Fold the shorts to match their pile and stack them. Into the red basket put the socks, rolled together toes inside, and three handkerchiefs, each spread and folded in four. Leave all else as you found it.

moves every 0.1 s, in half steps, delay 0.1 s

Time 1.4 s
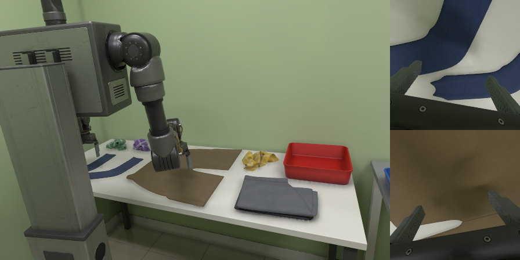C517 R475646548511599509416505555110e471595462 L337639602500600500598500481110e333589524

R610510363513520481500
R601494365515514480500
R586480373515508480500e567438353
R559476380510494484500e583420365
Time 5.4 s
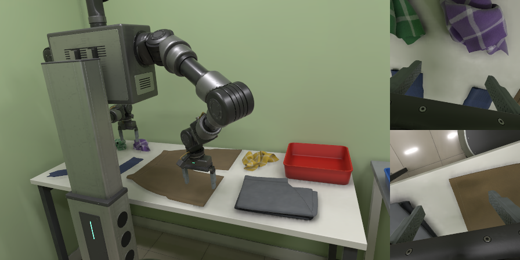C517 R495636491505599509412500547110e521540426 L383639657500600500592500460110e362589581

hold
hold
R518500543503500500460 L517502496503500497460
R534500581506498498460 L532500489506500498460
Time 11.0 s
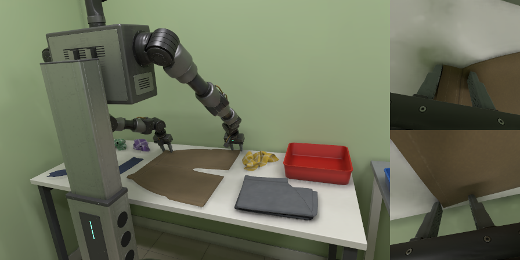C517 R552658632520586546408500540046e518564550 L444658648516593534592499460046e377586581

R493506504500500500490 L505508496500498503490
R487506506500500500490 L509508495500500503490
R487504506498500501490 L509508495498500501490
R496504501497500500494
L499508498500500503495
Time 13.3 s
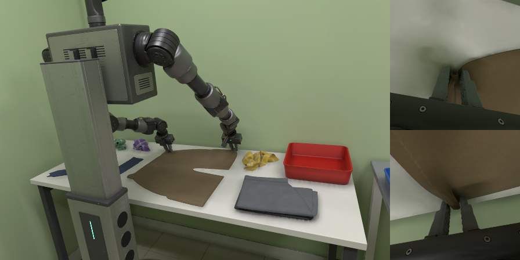C517 R548658634520586546408500540018e517565550 L446658646516593534592499460019e379586581

R498504501500500500491 L500508500500500503490
R497504503500500500491 L503506497500500503490
R494504502500500500491 L504506499498500501493
R497504500497500500494 L502506499498500501495
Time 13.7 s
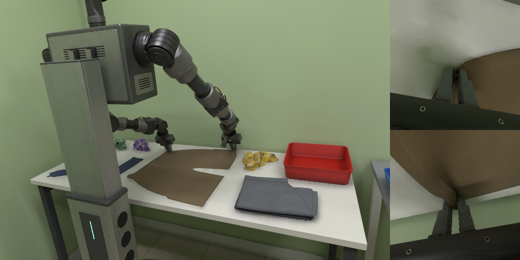C517 R548658634520586547408500540012e517565550 L447658646515593534592500460008e380585581

R498504501497500500494
R500504500499500498494
R502504499500500500500
hold
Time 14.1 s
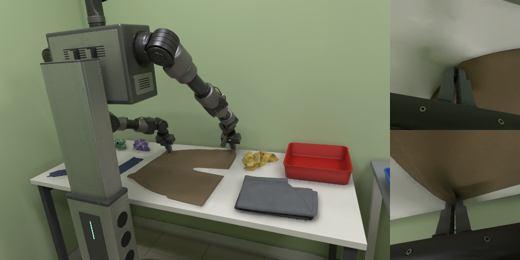C517 R547658634520586546408500540004e517565550 L447658646515593534592499460006e380585581

hold
L498506501
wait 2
R503474497500494494500 L497486500504506502500
R500442494502488490500e557510431 L497466500510512502500
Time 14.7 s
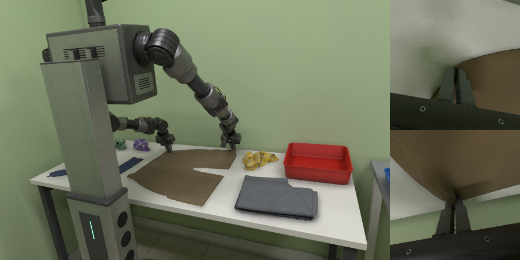C517 R547657634520586547408500538004e518566548 L447657646515593535591500459006e380586581

R498420488504486486500 L496450495514518504500
R495416481504484486500 L494446490514518504500
R491416476504484486500 L493446485514518504500
R490418472504484486500 L491448484513516503500
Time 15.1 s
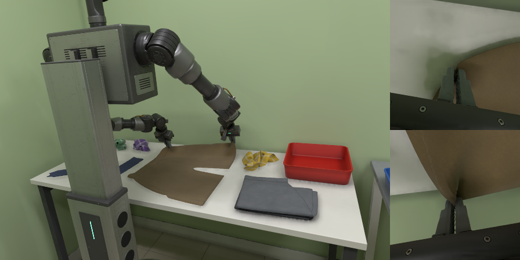C517 R546641631522583551405508529004e530566533 L446647644518589541586506449006e371588581

R486418468504484486500 L490448482514516504500
R485422460503484487500 L489452478512516505500
R483424454503484487500e542480441 L488452473512518505500
R480428449503484485500e541476442 L486454470512516505500
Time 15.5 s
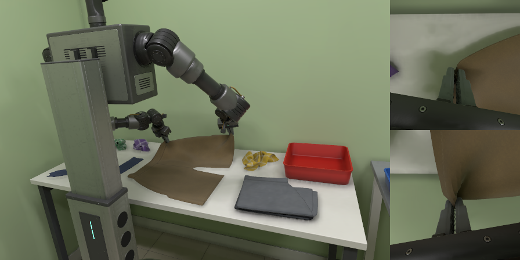C517 R543626624524580555403516519004e538564521 L445637640520586546579513440006e362588584

R478430443503484485500 L483456467512516505500
R475434440501484486500 L483458464514516507500
R474438435501486486500 L483460462512516508500
R471442431500486484500 L482462460512516508500
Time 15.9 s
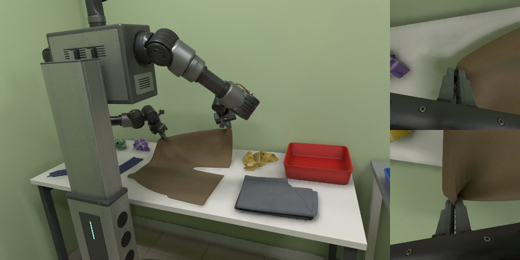C517 R539614614525577559403524510004e544561512 L442629634522583551572521434006e355586589

R470446426500486484500 L481466456511516507500
R468450422500486484500 L479468453511516507500
R466454419500486487500 L477470451509514508500
R463458416498486486500 L477474451511514509500
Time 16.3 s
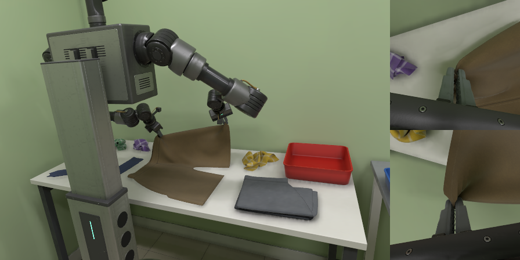C517 R531603598527574562406534500004e550555498 L437622623525580555563530428006e350575607

R464464413498486486500e523464447 L478478448509514511500
R465472415498486486500 L477482451509514511500
R475482440498490491500 L483488464505510506500
hold
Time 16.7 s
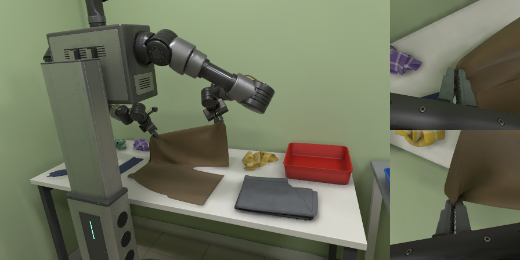C517 R525598584527572563409541492004e553550490 L434619615525578558555538425006e354565619

hold
R500500500 L500500503
hold
L500498500501500502500
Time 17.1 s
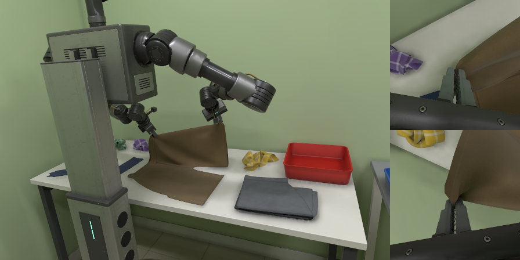C517 R525597582527573563410542491004e553548489 L433618614525578557554538425006e355563620

hold
hold
hold
hold
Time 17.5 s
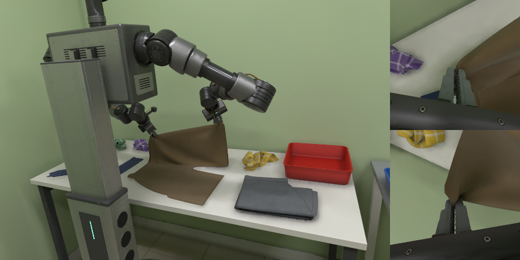C517 R525597582527572563410542491004e553548489 L433618614525578558554539425006e355563621

hold
hold
hold
hold
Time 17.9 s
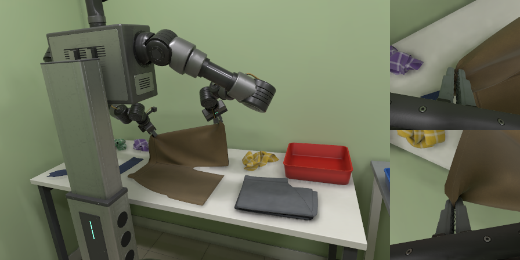C517 R525597582527572563410542491004e553548489 L433618614525578558554539425006e355563621

hold
hold
B497500500
B487500500
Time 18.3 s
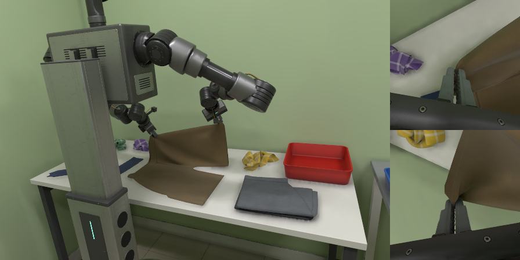C517 R525597582527573563410542491004e553548489 L433618614525578558554539425006e355563621

B471500500
B456500501
B448500502
B447500502
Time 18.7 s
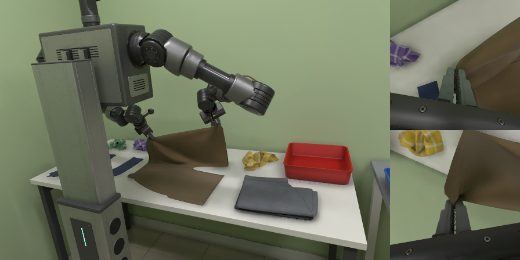C517 R519597567527573563410542491004e547548473 L427618599525578558553539425006e349563606

B454500502
B468500502
hold
hold
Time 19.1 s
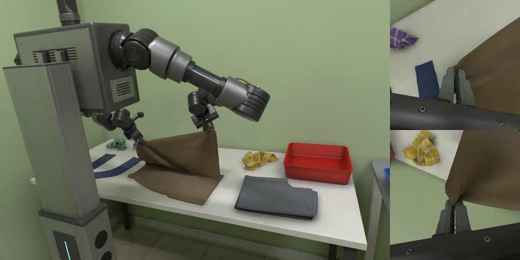C517 R512596553527572564410542491004e542548462 L421617585525577558554539425006e344563594

hold
hold
hold
hold
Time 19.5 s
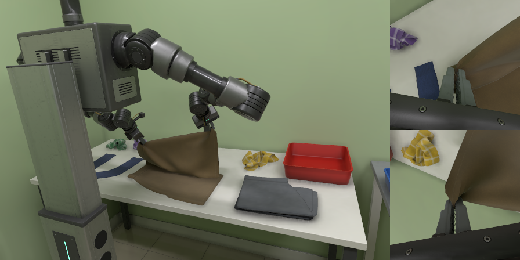C517 R513597555527573563410542491004e541548462 L421618587525578558554539425006e343563593

hold
hold
hold
hold
